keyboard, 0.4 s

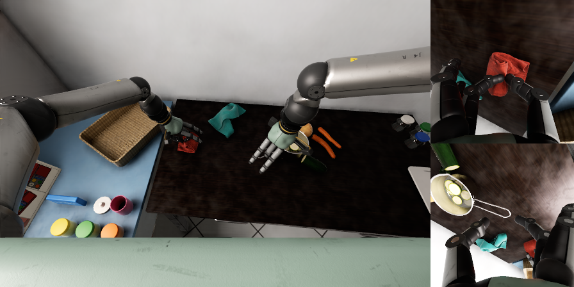R 210 572 345, 0 99 10, -72 7 -69, 45, tips 0 -32 145, 23 101 131, 0 31 146, -23 101 131. L -137 698 464, 37 93 -2, -93 37 2, 0, tips 0 13 143, 23 -78 145, 0 -4 142, -23 -78 145. Base. Head 0 57. Camera 1525, 0 84 54, 100 0 0

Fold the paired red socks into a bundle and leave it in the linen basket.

L> a14 f19 w1 l1
